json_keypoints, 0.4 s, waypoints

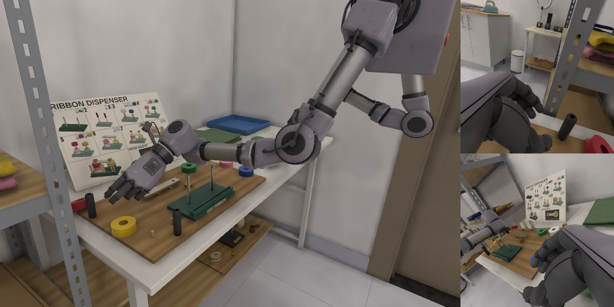R 270 -42 175, -30 82 -50, 94 34 0, 29, tips 15 25 125, 22 69 126, 5 69 125, -13 70 122, -33 70 109. L 518 588 91, 61 36 -71, 51 -86 0, 34, tips 15 -23 125, 23 -72 126, 5 -71 125, -11 -40 67, -27 -38 59. Base. Camera -67 932 437, 52 -77 -35, -82 -57 3
{"right": {"points": [305.9, -139.5, 234.4, 247.2, -50.1, 174.6, 293.6, -33.2, 174.7], "thumb": [14.9, 24.8, 124.7], "index": [22.4, 69.1, 125.5], "middle": [5.0, 69.2, 125.1], "ring": [-12.8, 70.0, 121.8], "little": [-32.9, 70.2, 109.3]}, "left": {"points": [444.6, 545.1, 175.6, 531.4, 565.2, 90.8, 504.2, 611.5, 91.0], "thumb": [15.2, -22.6, 124.6], "index": [22.7, -71.5, 125.6], "middle": [5.0, -71.1, 125.3], "ring": [-11.3, -40.1, 66.6], "little": [-27.1, -37.9, 59.5]}, "base": [0.0, 0.0, 0.000]}

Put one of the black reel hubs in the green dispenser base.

{"right": {"points": [306.1, -139.9, 234.2, 247.3, -50.6, 174.4, 293.8, -33.7, 174.5], "thumb": [14.8, 24.7, 125.1], "index": [22.2, 69.3, 125.5], "middle": [5.0, 68.4, 124.8], "ring": [-13.2, 70.1, 121.8], "little": [-33.1, 70.7, 109.2]}, "left": {"points": [444.3, 558.0, 171.6, 531.2, 577.4, 86.8, 504.4, 623.9, 87.0], "thumb": [15.2, -22.7, 124.6], "index": [22.7, -71.1, 125.8], "middle": [5.0, -71.2, 125.3], "ring": [-11.3, -40.4, 66.6], "little": [-26.9, -38.0, 59.5]}, "base": [0.2, 0.2, 0.000]}
